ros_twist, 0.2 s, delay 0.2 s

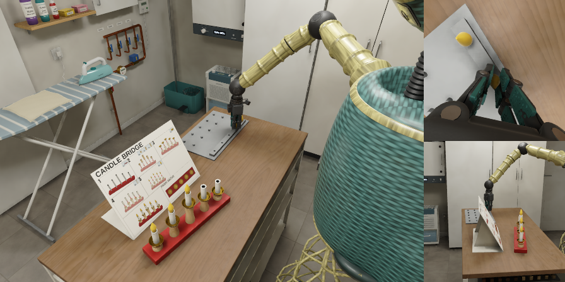R 729 -516 46, 0 -1 -100, -66 75 -1, 15. Base. Camera 142 716 947, 42 -69 -60, -86 -51 -1

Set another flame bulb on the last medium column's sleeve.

twist: {linear: {x: -0.018, y: 0.076, z: 0.138}, angular: {x: 0.00, y: 0.01, z: 0.24}}
gripper: {position: 0.000}
cmd_vel: {linear: {x: 0.000, y: 0.000}, angular: {z: 0.00}}
